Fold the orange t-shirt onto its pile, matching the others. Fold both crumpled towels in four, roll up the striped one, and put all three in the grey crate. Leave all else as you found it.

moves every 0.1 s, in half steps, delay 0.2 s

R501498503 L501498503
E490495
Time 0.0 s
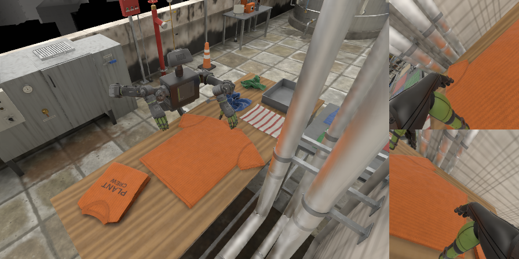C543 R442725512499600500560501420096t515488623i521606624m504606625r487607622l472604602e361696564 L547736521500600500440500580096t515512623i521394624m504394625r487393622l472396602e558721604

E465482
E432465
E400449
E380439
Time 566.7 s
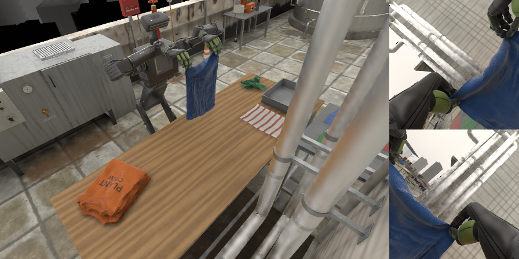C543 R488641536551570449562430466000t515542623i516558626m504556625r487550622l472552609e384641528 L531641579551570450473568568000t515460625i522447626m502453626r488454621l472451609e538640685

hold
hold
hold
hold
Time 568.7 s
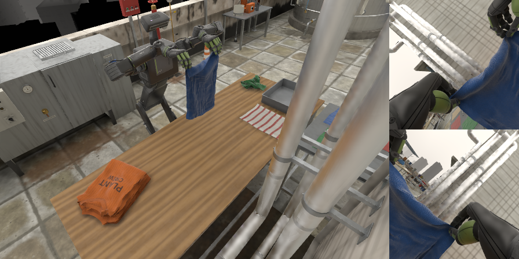C543 R488641536551570449562430466000t515542623i516558626m504556625r487550622l472552609e384641528 L531641579551570450473568568000t515460625i522447626m502453626r488454621l472451609e538640685

hold
hold
hold
hold
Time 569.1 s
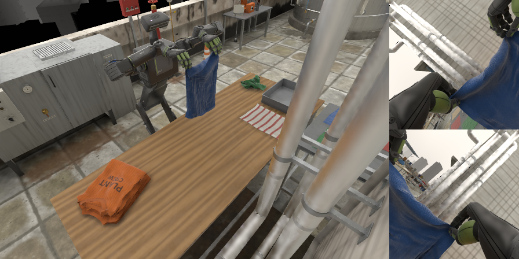C543 R488641536551570449562430466000t515542623i516558626m504556625r487550622l472552609e384641528 L531641579551570450473568568000t515460625i522447626m502453626r488454621l472451609e538640685

hold
hold
hold
hold
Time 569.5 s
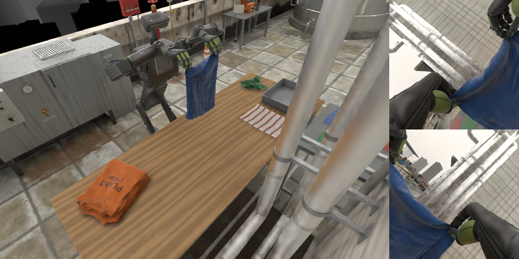C543 R488641536551570449562430466000t515542623i516558626m504556625r487550622l472552609e384641528 L531641579551570450473568568000t515460625i522447626m502453626r488454621l472451609e538640685

hold
hold
hold
hold
hold
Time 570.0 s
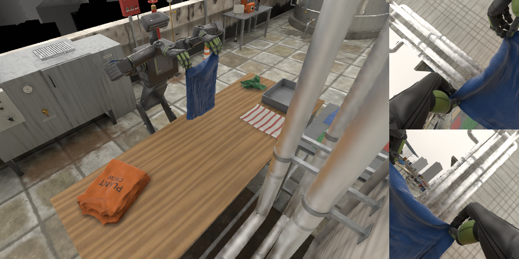C543 R488641536551570449562430466000t515542623i516558626m504556625r487550622l472552609e384641528 L531641579551570450473568568000t515460625i522447626m502453626r488454621l472451609e538640685

hold
hold
hold
R497502503504500496500 L497490500
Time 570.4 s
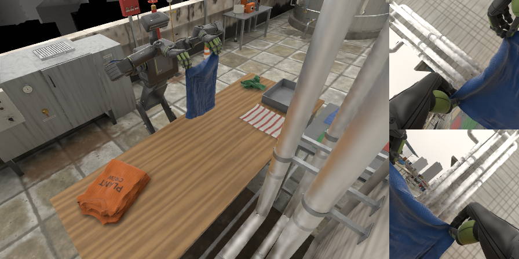C543 R488641536551570449562430466000t515542623i516558626m504556625r487550622l472552609e384641528 L531641579551570450473568568000t515460625i522447626m502453626r488454621l472451609e538640685

R497508503510498490500 L494484497
R497516503515496484500 L490478496
R496520504518496482500 L489472494
R497522506520496480500 L489470494
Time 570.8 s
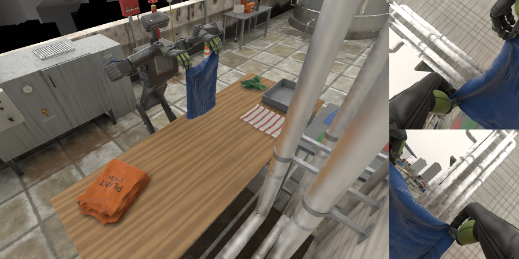C543 R488643536555570454559429463000t515542623i516558626m504556625r487550622l472552609e383644527 L531639579551570450473568568000t515460625i522447626m502453626r488454621l472451609e537639684

R499522507521494479500 L489470494
R500522508521494479500 L489470494
R501522507521496479500 L486470494
R503520508521496479500e491528494 L487470496
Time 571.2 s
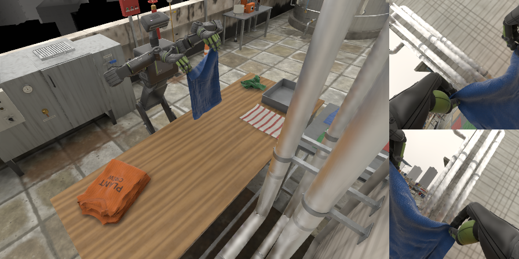C543 R488647538565567465551427455000t515542623i516558626m504557625r487550622l472552609e381650525 L529634577551570450473568568000t515460625i522447626m502453626r488454621l472451609e536636682

R501520510520494480500 L489470494499500499500
R503520511520494480500 L487472493
R503518511521496479500 L484472493e489480489
R503516511521496479500 L484472493
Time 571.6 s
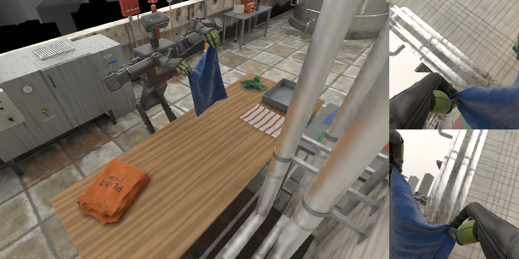C543 R490652540578560480541428444000t514542623i516558626m504557625r487550622l472552609e378658524 L526627575551570449474569568000t515460625i522447626m502453626r488454621l472451609e534632678

R504516510521494482500 L486472494
R506516511523492486500 L486474494
R506514511523490489500 L486474494496498499500
R507514513524486493500 L484476493
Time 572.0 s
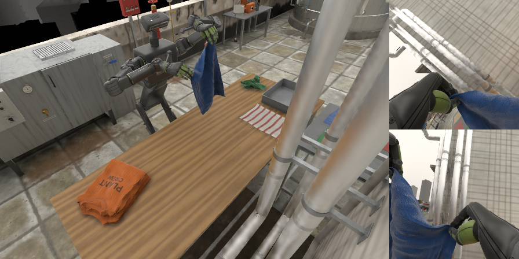C543 R491655542586551491533432435000t514542623i516558626m504557625r487550622l472552609e378664523 L523622573551570449474569568000t515460625i522447626m502453626r488454621l472451609e532629676

R507512513525486494500 L482476493494498500500
R509512514525486494500e494510500 L482474493493498499500
R511512514525484494500 L482476493493496499500
R513512516525484494500 L480476494
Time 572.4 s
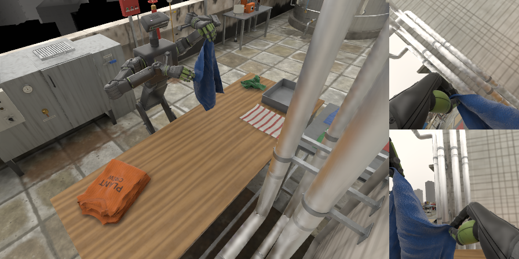C543 R493659545589545510536444425000t514542623i516558626m504557625r487550622l472552609e376669523 L520616571552568448473571565000t515460625i522447626m502453626r488454621l472451609e529625672

R511512517524486496500 L480476494496498499500
R513510518524486496500 L479476493493498499500
R514508520525484494500 L479478493493496499500
R516508521525484494500 L479478493494496500500
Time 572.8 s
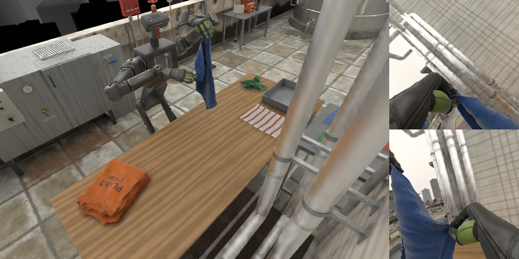C543 R496662549588538528543458420000t514542623i516558626m504557625r487550622l472552609e377672523 L516611569554565446472574562000t515460625i522447626m502453626r488454621l472451609e526621668

R514508520524486496500 L479478493496498499500
R513506516518488496500 L483482494496498499500
R509504514513492496500 L489488497
R504502510507496499500 L493492501
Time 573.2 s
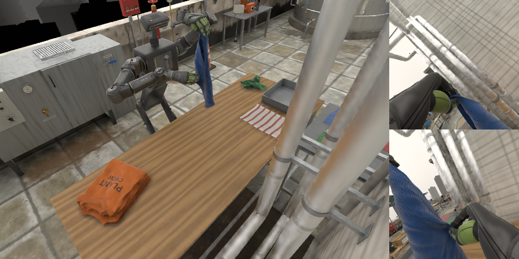C543 R499663553585528544551471419000t514542623i516558626m504557625r487550622l472552609e378676523 L511607566555563445471576558000t515460625i522447626m502453626r488454621l472451609e523618665

Le494496503
hold
hold
hold
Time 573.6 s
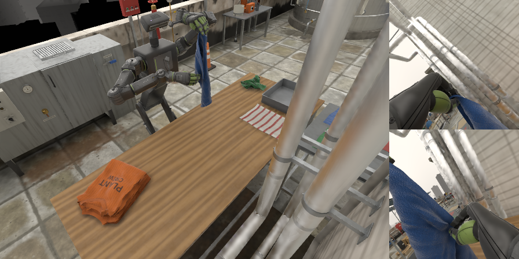C543 R500664555584525548553474419000t514542623i516558626m504557625r487550622l472552609e379678523 L510606566556562445471576558000t515460625i522447626m502453626r488454621l472451609e522618665

hold
R501498501
R503498503 L501498504
hold
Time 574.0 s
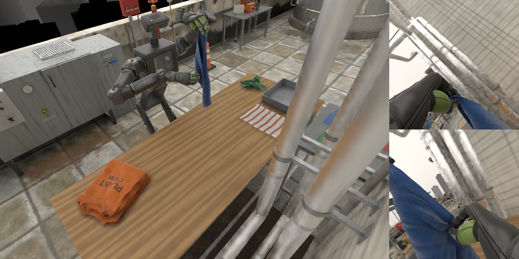C543 R500664554584525548553474419000t514542623i516558626m504557625r487550622l472552609e379677523 L510606566556562445471577557000t515460625i522447626m502453626r488454621l472451609e522618665

hold
L499498504
hold
hold
